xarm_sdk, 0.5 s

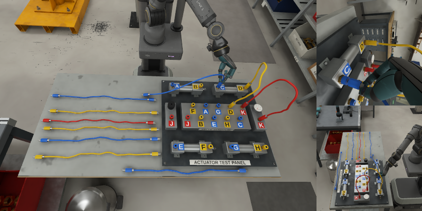R 497 319 934, 65 -18 -74, 27 96 0, 0, tips 13 30 105, 14 45 106, 6 36 57. Base. Camera 907 -13 1482, -44 5 -89, 0 100 5
arm.set_servo_cartesian([497.1, 318.8, 933.8, -180.0, 42.1, 164.5])
arm.set_gripper_position(0)
arm.move_thumb(12.6, 30.1, 104.5)
arm.move_index(13.9, 44.5, 105.8)
arm.move_middle(5.6, 36.5, 57.3)
base.move(0.0, 0.0, 0.0)

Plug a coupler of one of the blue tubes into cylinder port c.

arm.set_servo_cartesian([496.3, 317.8, 922.6, -179.8, 42.0, 164.7])
arm.set_gripper_position(4)
arm.move_thumb(15.3, 55.2, 93.5)
arm.move_index(18.7, 18.6, 92.8)
arm.move_middle(5.6, 37.0, 53.1)
base.move(-0.1, -0.1, 0.0)
